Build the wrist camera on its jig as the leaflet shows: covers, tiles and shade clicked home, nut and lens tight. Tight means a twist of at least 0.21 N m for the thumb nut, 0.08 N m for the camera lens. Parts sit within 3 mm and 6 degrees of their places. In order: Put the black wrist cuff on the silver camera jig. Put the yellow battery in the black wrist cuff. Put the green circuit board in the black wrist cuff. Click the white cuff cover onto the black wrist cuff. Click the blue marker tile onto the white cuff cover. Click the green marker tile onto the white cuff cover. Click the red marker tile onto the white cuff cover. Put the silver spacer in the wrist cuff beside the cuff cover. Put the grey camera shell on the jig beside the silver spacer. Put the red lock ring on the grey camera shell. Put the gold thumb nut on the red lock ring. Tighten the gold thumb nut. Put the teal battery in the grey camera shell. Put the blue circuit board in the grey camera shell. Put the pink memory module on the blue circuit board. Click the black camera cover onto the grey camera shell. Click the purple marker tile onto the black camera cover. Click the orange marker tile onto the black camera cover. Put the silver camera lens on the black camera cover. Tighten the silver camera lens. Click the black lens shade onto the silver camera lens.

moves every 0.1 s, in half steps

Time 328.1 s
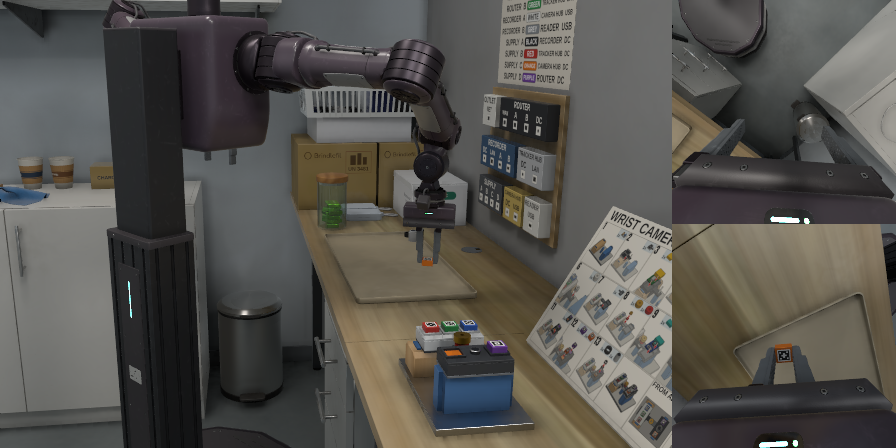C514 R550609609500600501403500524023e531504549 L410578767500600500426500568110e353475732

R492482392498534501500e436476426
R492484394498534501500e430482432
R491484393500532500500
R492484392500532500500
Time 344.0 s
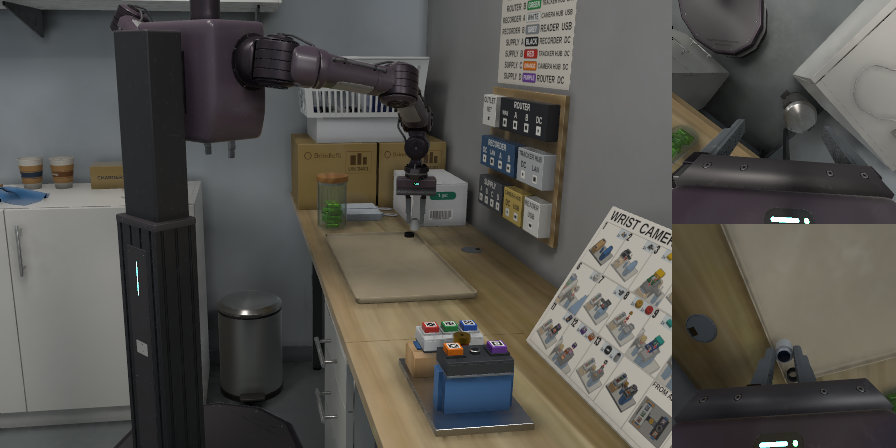C514 R556613719501600500400501507026e535515657 L404578802500600500426500568110e347475766

R493476399500472500500e533470404
R492484402498464501500e521474410
R493486406498462501500
R495488409498462501500
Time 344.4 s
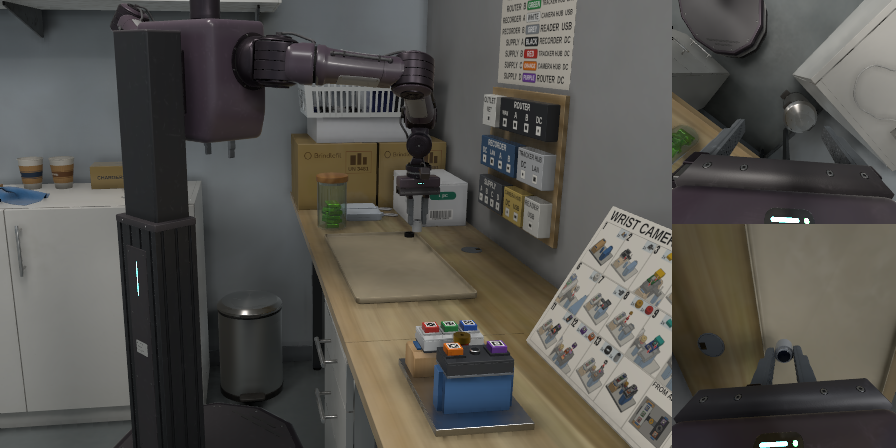C514 R555610701501600500401501484026e541508635 L404578802500600500426500568110e347475766

R495490409500462500500
R495488409500462500500
R495486409500462500500
R494488408498464501500
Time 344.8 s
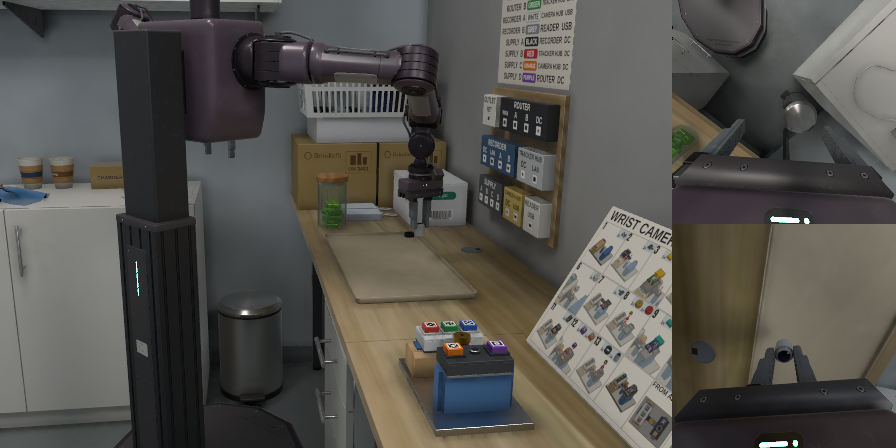C514 R554608681501600500410501456026e540505616 L404578801500600500426500568110e347475766

R495488409498464501500
R495488409500462500500
R494488410500462500500
R494488410500462500500
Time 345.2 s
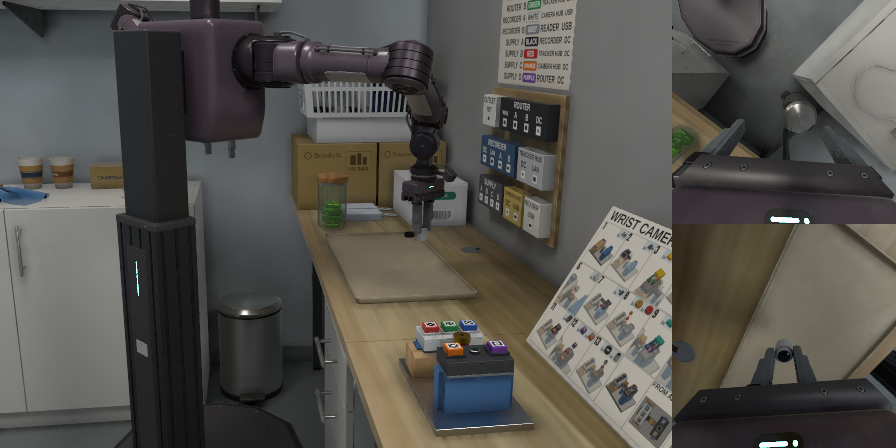C514 R553605661500600500426500433026e534504597 L405578801500600500426500568110e348475766

R494488410500462500500
R495488409500462500500
R497486411500462500500
R494486410500462500500
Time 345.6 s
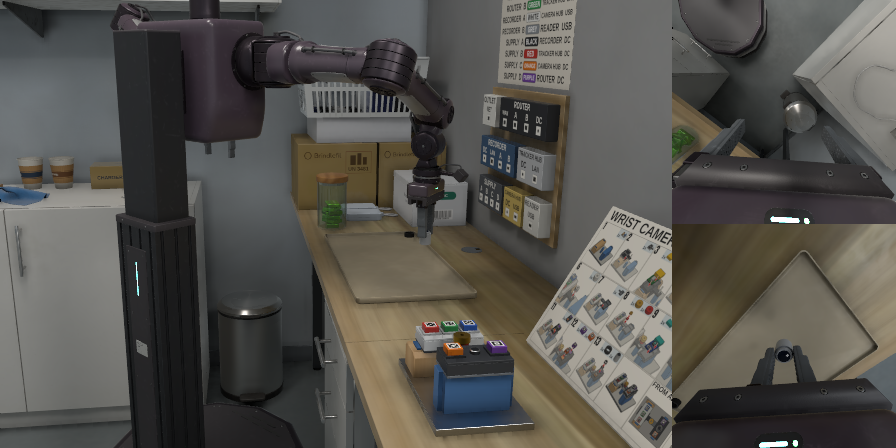C514 R552602640500600501451501413026e523503581 L405578801500600500426500568110e348475766

R494488410499462498500e440506442
R493488409497462500500e438510446
R495488409500464500500
R494488408500468500500
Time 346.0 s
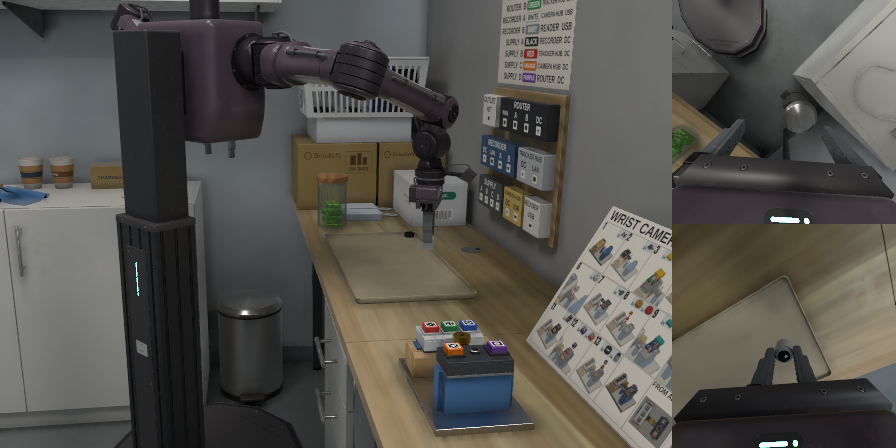C514 R551600620500600501477501403026e509505568 L405578801500600500426500568110e348475766

R493488406500474500500e445486466
R495488422500484500500e454484474
R496492444
R499496471499498498500
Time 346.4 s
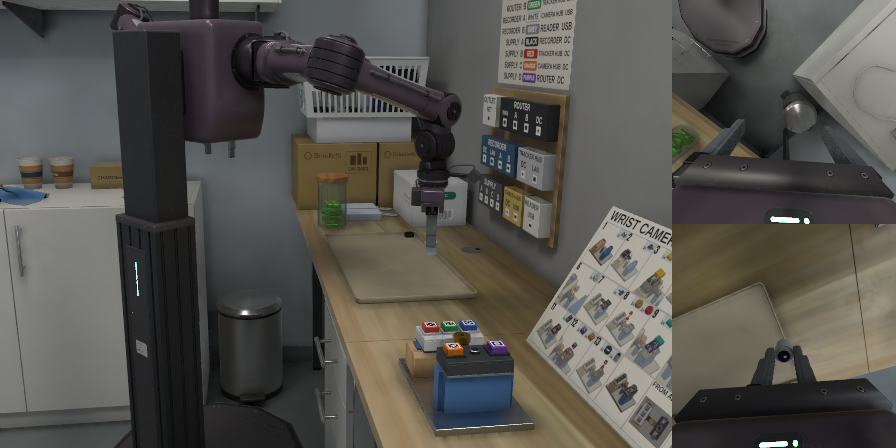C514 R550598605500600501487501401026e498502561 L404578801500600500426500568110e348475766

R498498491
hold
hold
hold
hold
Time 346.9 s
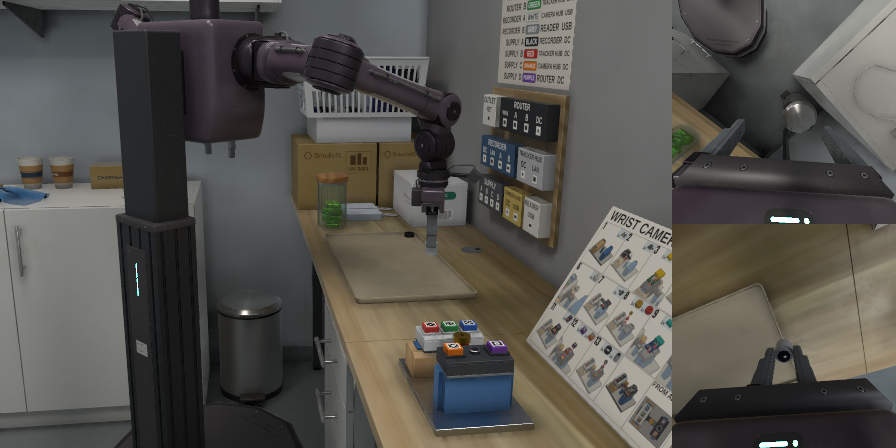C514 R551598604501600500487500401026e497502561 L405578801500600500426500568110e348475766

hold
R500500503
hold
hold
hold
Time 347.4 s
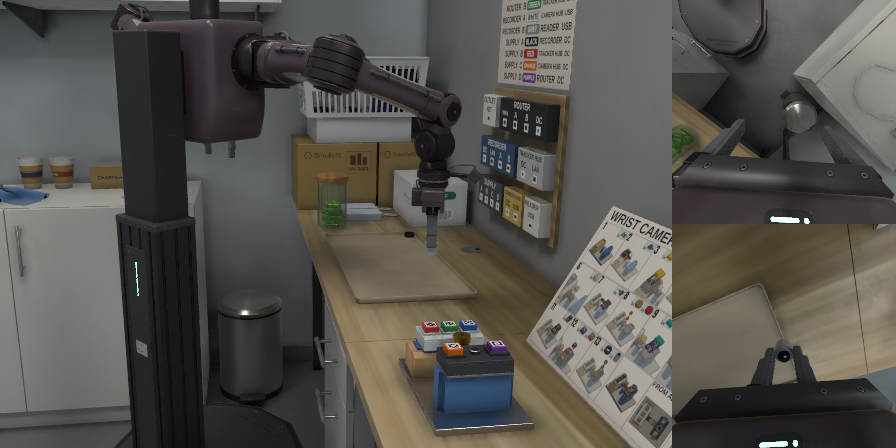C514 R551598605501600500487500401026e497502561 L405578801500600500426500568110e348475766

B498498500
B491489500
B482477500
R500500490501500502500 B473466500
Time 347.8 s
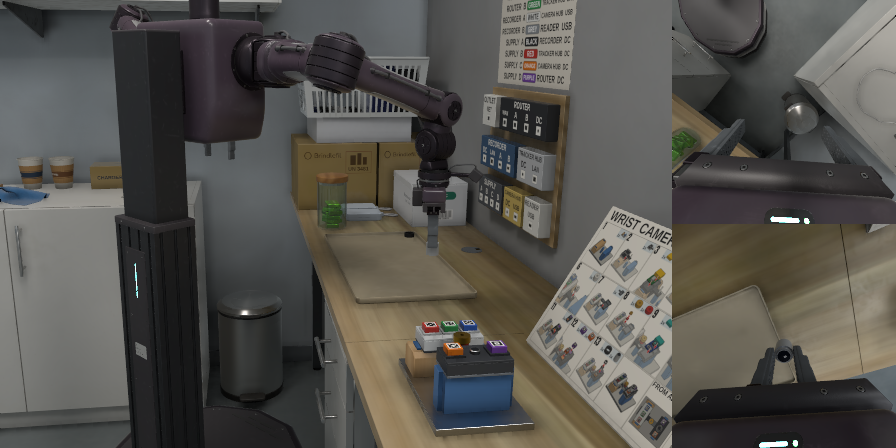C514 R551597600501600499488499401026e498502555 L405579797500600499426501568110e348475760

B468460499
B466458499
B469462499
R499498508 B475469500
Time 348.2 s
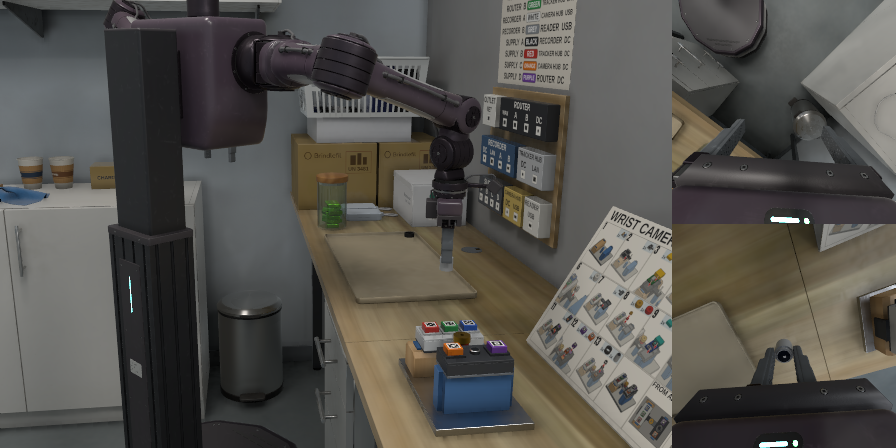C514 R555598575500600501487501401026e502502533 L409577772500600500426500568110e352475738

B485481500
B494493500
hold
hold
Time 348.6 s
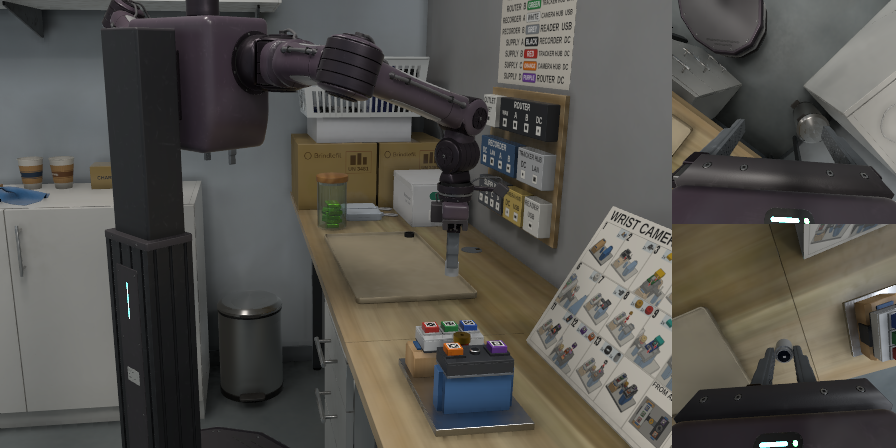C514 R556598570500600500487500401026e503502526 L410578767500600500426500568110e354475732

hold
hold
hold
hold
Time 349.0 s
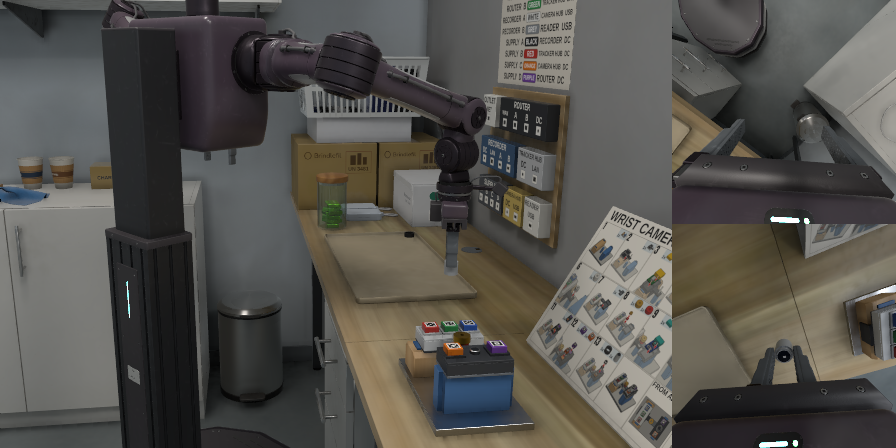C514 R556598570500600500487500401026e503502527 L410578767500600500426500568110e353475732

hold
hold
R497496475500498500500
R494494448500494500500e472484489
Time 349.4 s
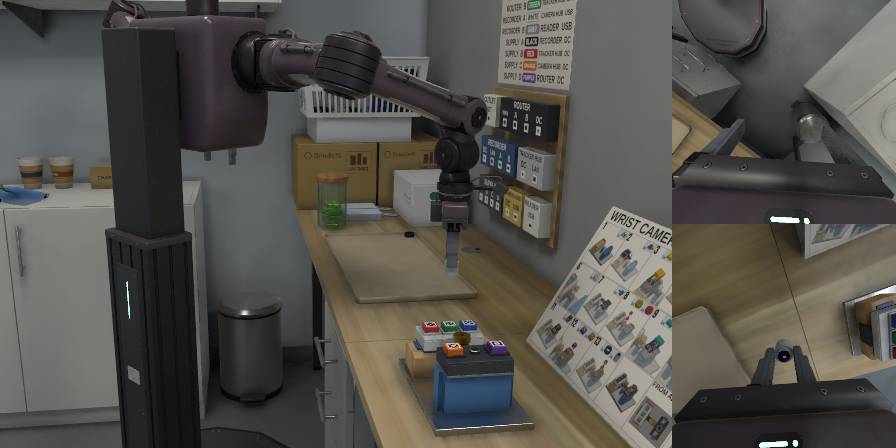C514 R556598568500600500488500401026e502502526 L410578767500600500426500568110e353475732

R493494426500484500500e469472488
R494492415500472500500
R496492414502466499500
R493494413500464500500
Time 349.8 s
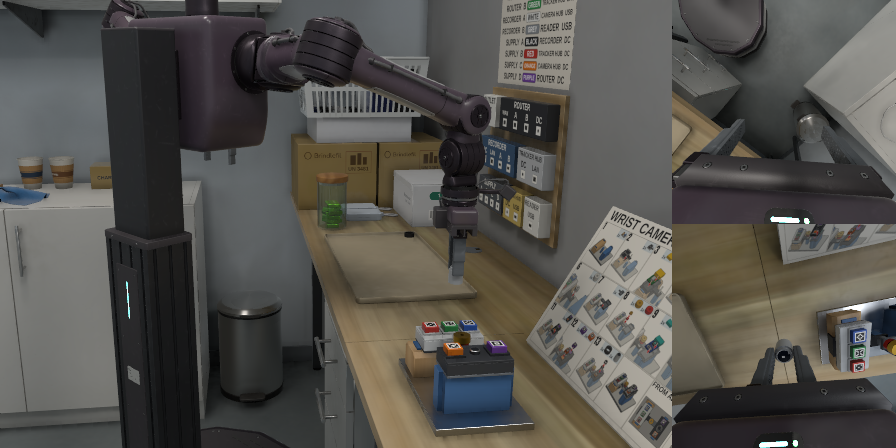C514 R555597551500600501506501400026e494496523 L410578767500600500426500568110e353475732

R494492415499464498500
R494492415499464498500e474484495
R494492415500464500500e483486497
R493494413500464500500e490484500
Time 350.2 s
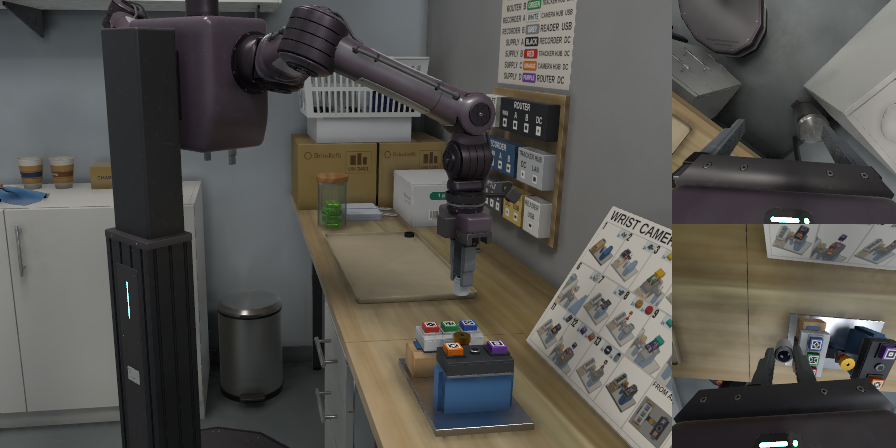C514 R554595532500600500533500406026e489492522 L410578767500600500426500568110e353475732

R493494413500464500500e496484501
R493494413499464498500
R493494413499464498500
R493494413500464500500
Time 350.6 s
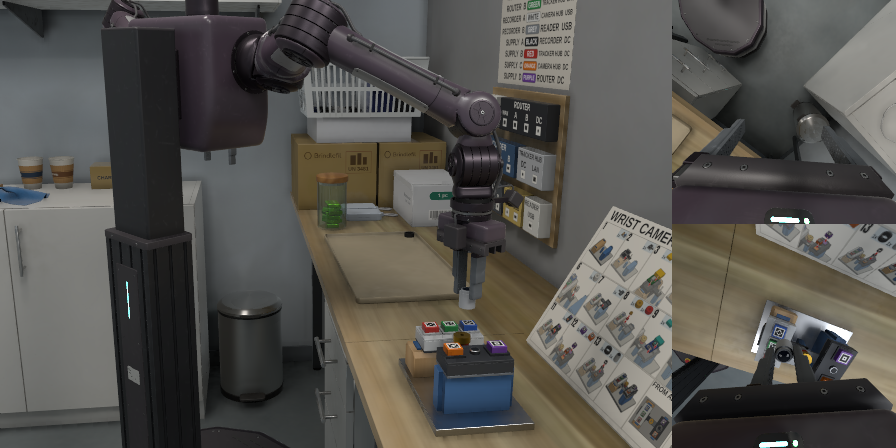C514 R553594513500600500558500418026e489488523 L410578767500600500426500568110e354475732

R494496415500462500500
R493498413499464498500
R493504416499472498500
R493510423500480500500e529518506
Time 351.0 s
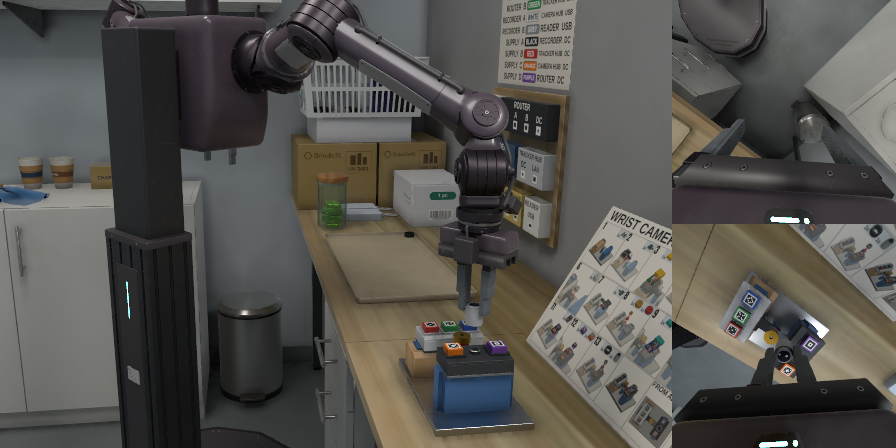C514 R552594494500600500576500435026e494487525 L410578767500600500426500568110e354475732

R495518446
R498520470
R496512488497500500500
R498502497
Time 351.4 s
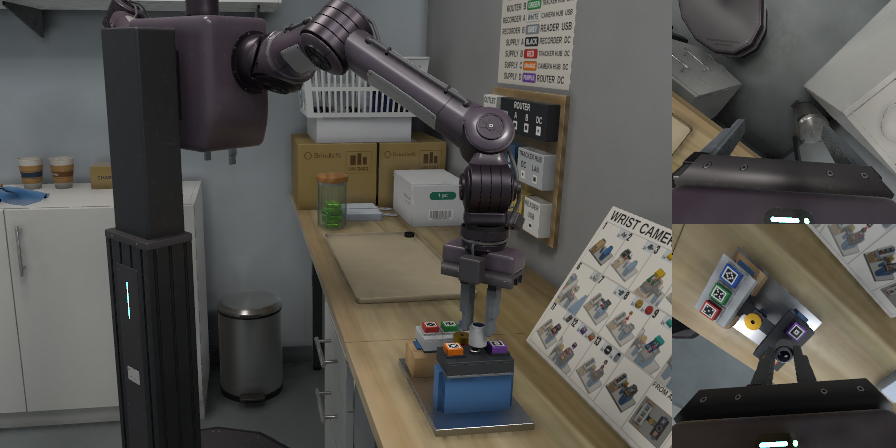C514 R552598486500600500579500439026e498491525 L410578767500600500426500568110e354475732

hold
hold
R493502500
R490508500
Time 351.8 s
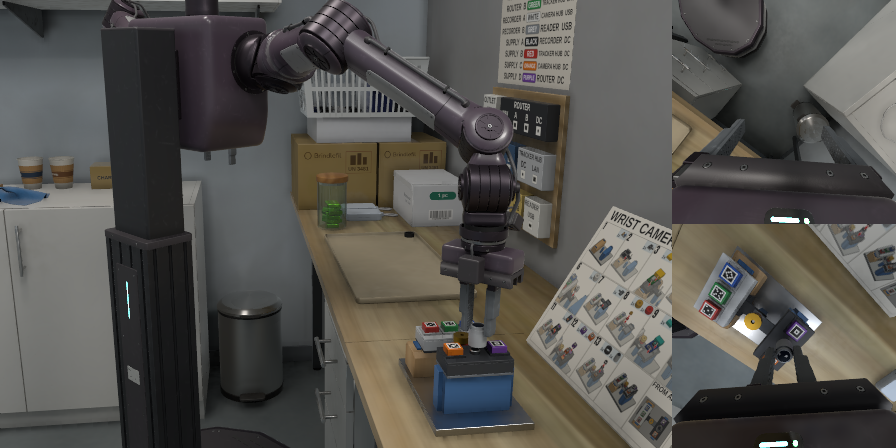C514 R551598486500600500579500439026e498491525 L410578767500600500426500568110e354475732

R492508499502500499500
R497504500
R499502498
R498504501
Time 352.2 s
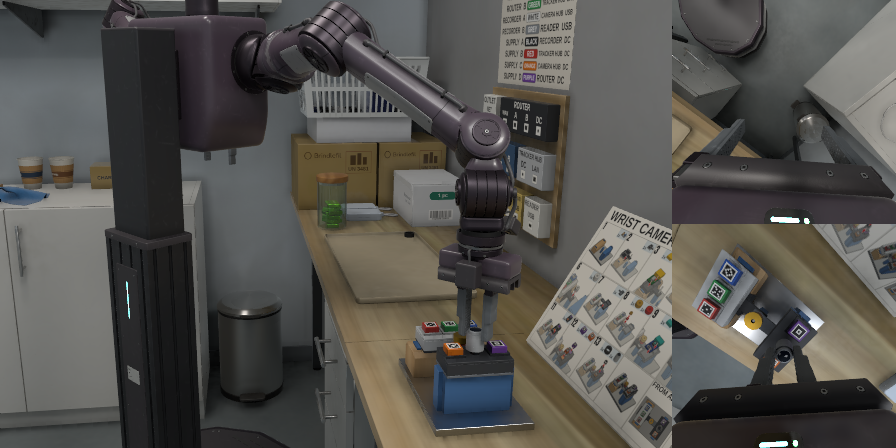C514 R551600486500600501579500439026e498492525 L410578767500600500426500568110e354475732

R498504501
R498502501
R497502500
hold
hold
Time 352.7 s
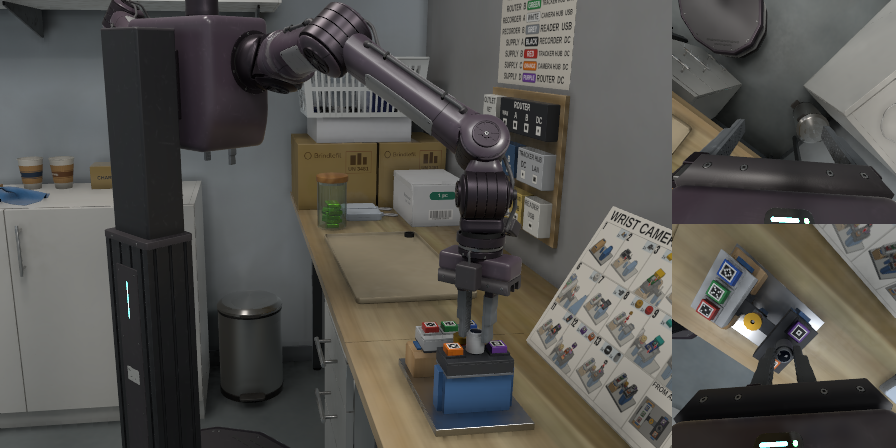C514 R551600486500600501579500439026e498492525 L410578767500600500426500568110e354475732

R497502500500544500506
R497502500500588500500
R497502500500604500500e484532492
R497502500501604502500
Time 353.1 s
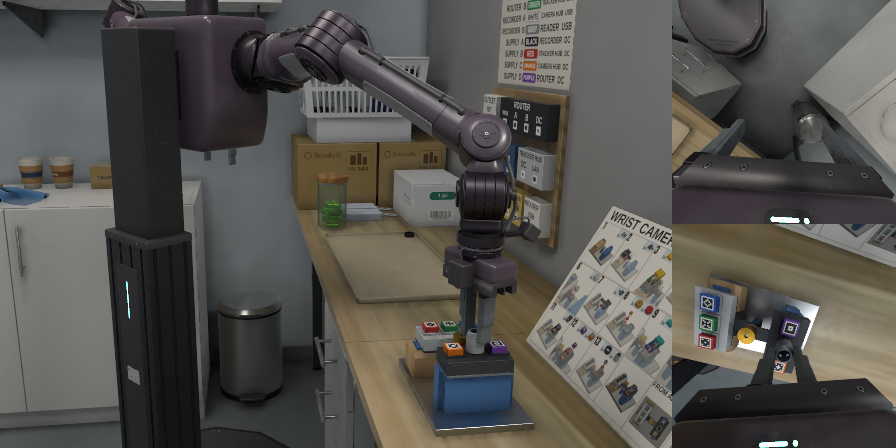C514 R551601486500600500539500408026e496496524 L410578767500600500426500568110e354475732

R497502500501604502500
R497502500500606500500e486534495
R499502498500606500500 Le500502500
R499502498500606500500
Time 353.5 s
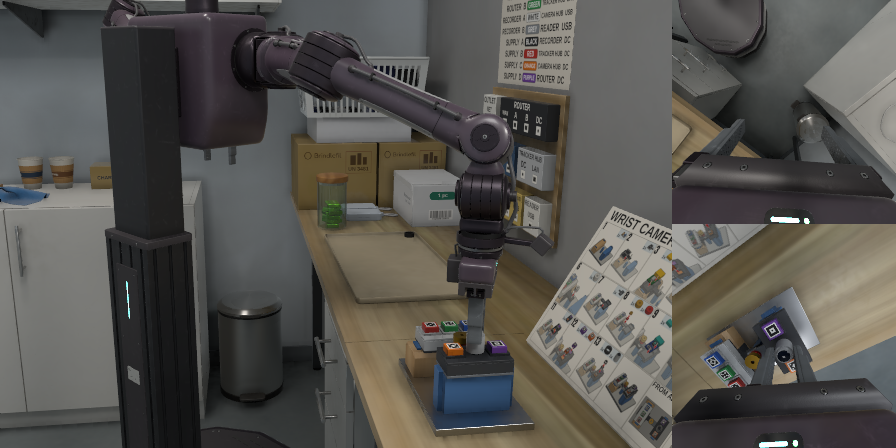C514 R551601486500600500461500408026e493503523 L410578767500600500426500568110e354475732

R497502500500604500500e496516498
R499502498500604500500
R499502498501604502500e504506502
R499502498501604502500e504500502
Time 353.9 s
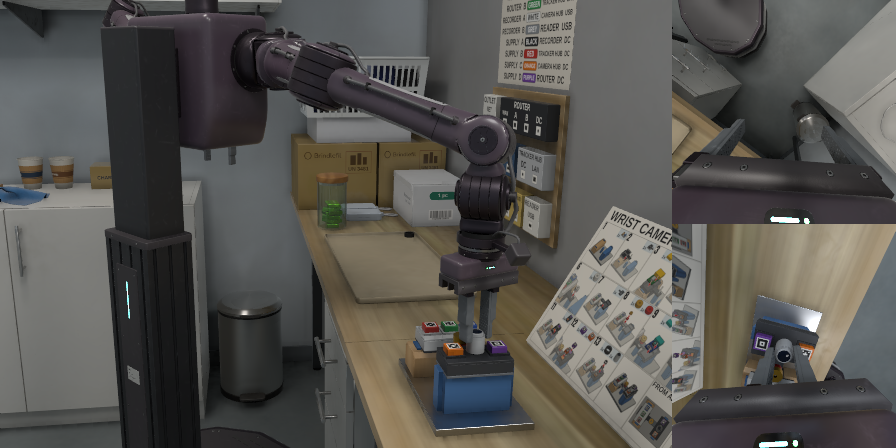C514 R551601486500600501407500463026e493506523 L410578767500600500426500568110e354475732

R498502497500604500500e500494500
R498502497500604500500
R498502497500604500500e500500500
R497500500501604502500e503496500
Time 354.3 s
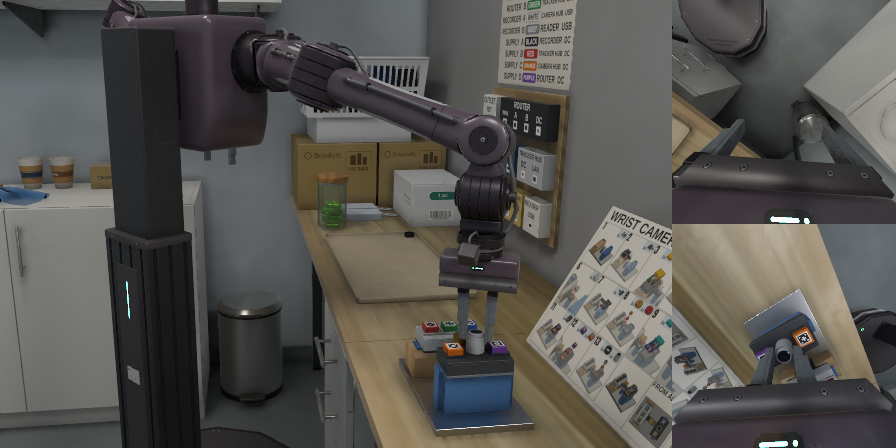C514 R551601486500600501408500540026e493506523 L410578767500600500426500568110e354475732

R497500500501604502500e501496502
R497500500501604502500e503500500
R496500498501604502500e503504500
R496500498501604502500e503504500
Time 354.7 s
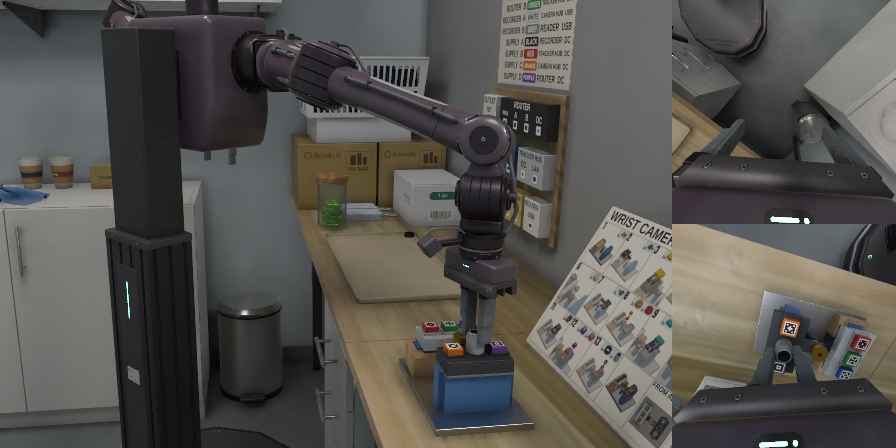C514 R551601486500600501464499593026e493506523 L410578767500600500426500568110e353475732

R497500500500604503500e504500502
R497500500498604501500e502496499
R497500500500604500500e499502498
R497500500500604500500e500500500
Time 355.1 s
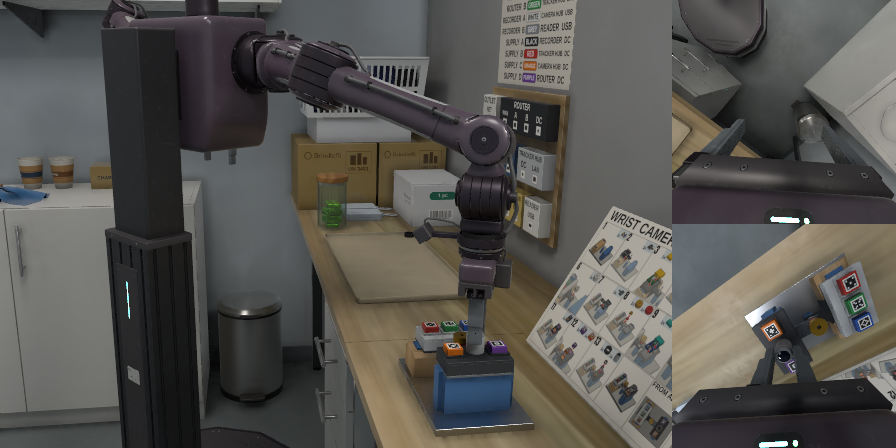C514 R551601486500600500540500591026e493506523 L410578767500600500426500568110e353475732

R497500500500606500500e502498499
R497500500500604500500e502500499
R497498500501604502500e506504501
R497498500501604502500
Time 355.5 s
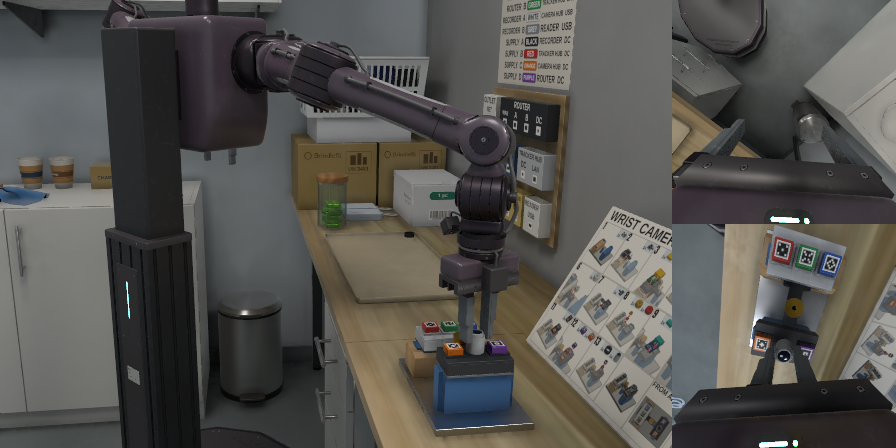C514 R551601486500600500594500535026e493506523 L410578767500600500426500568110e353475732

R497498500500604500500
R497498500500598500500
R497498500500560500500
R497498500500520500500
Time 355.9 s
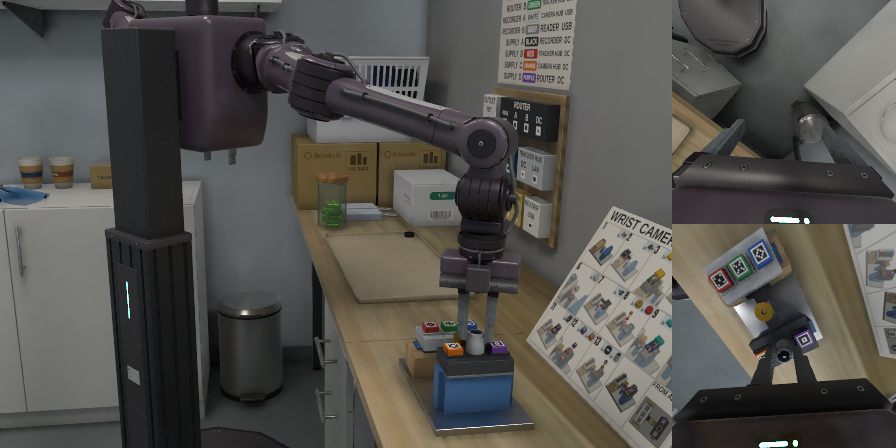C514 R551601486500600500596500473026e492510523 L410578767500600500426500568110e353475732

hold
hold
R497498500500500500515
R497498500500500500510
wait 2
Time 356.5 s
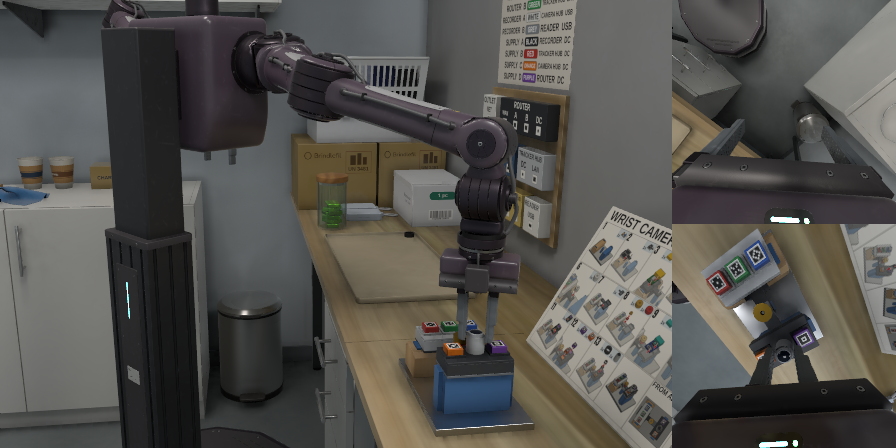C514 R551601486500600500595500470035e492510523 L410578767500600500426500568110e353475732

hold
hold
R498498501500492500500
R498498501500478500500
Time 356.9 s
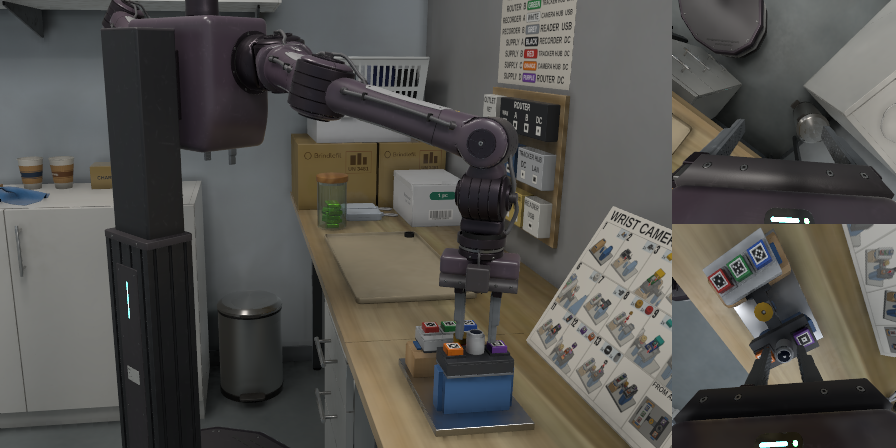C514 R551601486500600500597501474036e492510523 L410578767500600500426500568110e353475732

R497498500500454500500
R497498500500422497500
R497498500500402497500
R497498500500398500500
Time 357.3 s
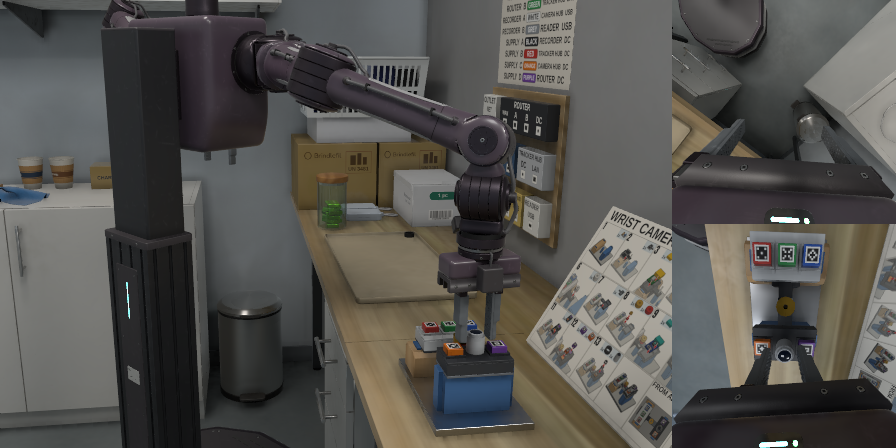C514 R551601486500600501597500525036e492507523 L410578767500600500426500568110e354475732

R498500501500398500500
R498500501499398498500
R497498500499396498500
R497496500500396500500
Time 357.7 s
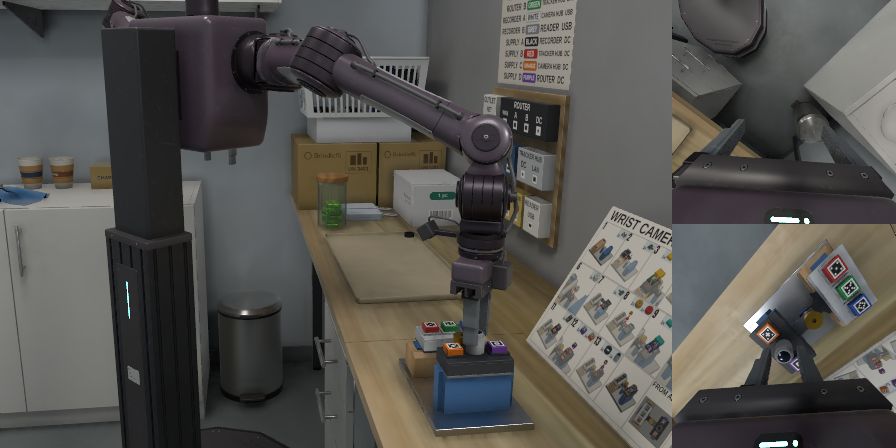C514 R551601486500600500542500591036e494500523 L410578767500600500426500568110e354475732

R497498500500398500500
R497500500500398500500
R498498501500398500500
R497498500499396498500
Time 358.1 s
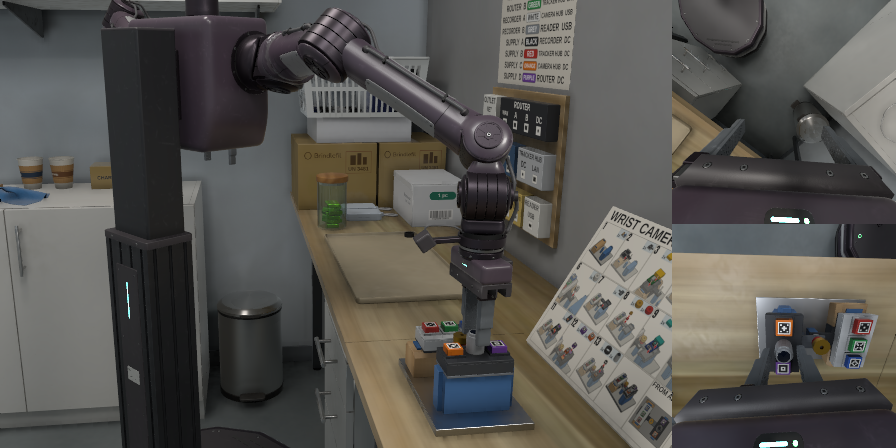C514 R551601486499600500466500594036e497494525 L410578767500600500426500568110e353475732

R497498500500396497500
R497498500502398499500
R499498498500398500500
R497500500499398498500
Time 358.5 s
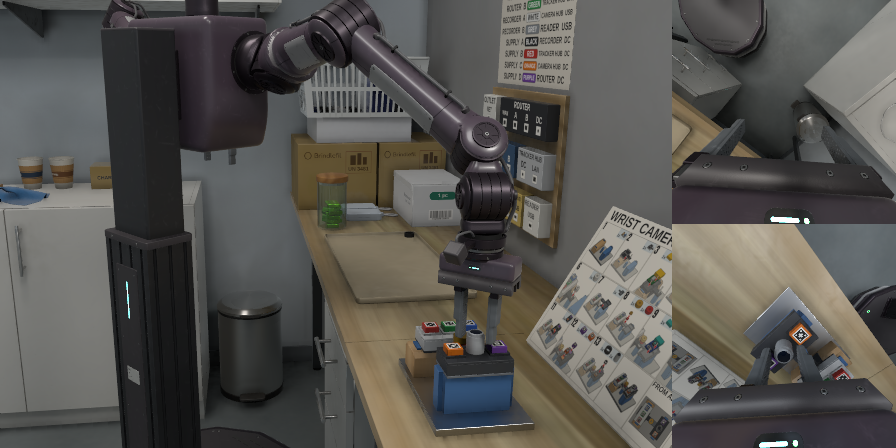C514 R551601486499600500410499543036e501488527 L410578767500600500426500568110e353475732

R497500500499398498500
R497498500499396498500
R497498500502396499500
R497498500502398499500
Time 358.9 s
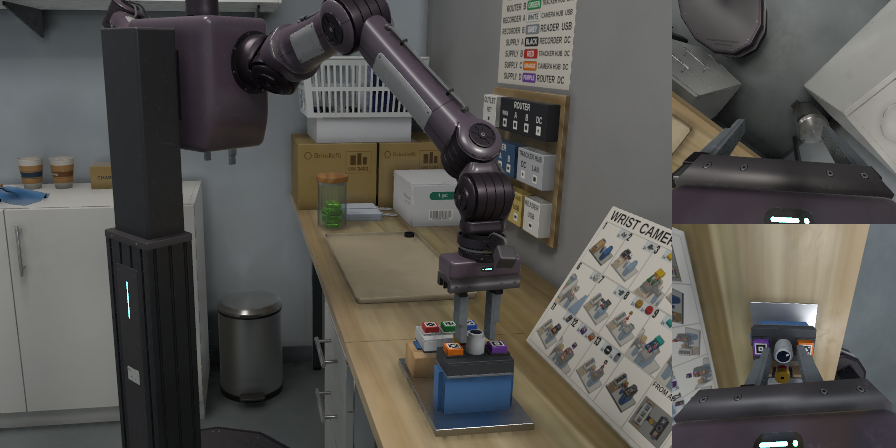C514 R551601486500600501406500466036e506484530 L410578767500600500426500568110e353475732

R499498498499398498500
R498498501499398498500
R498498501502398499500
R497498500502396499500
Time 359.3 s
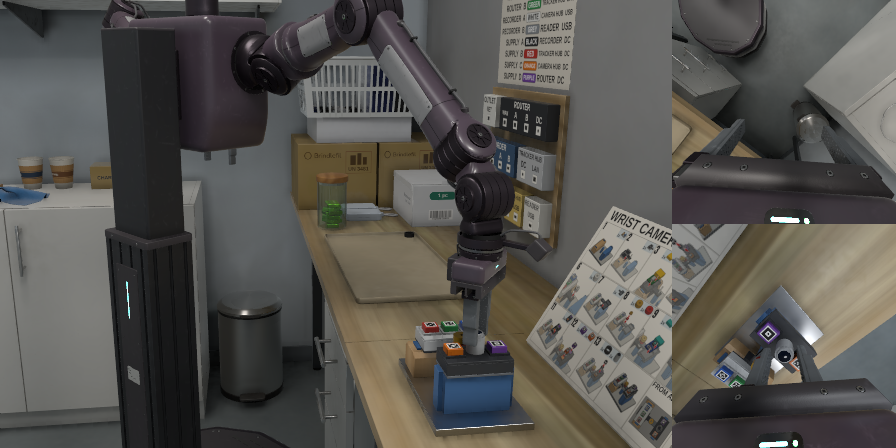C514 R551601486500600501458500409036e511481534 L410578767500600500426500568110e353475732

R496498498499398498500
R497498500499398498500
R498500501502420499500
R500498500502462499500
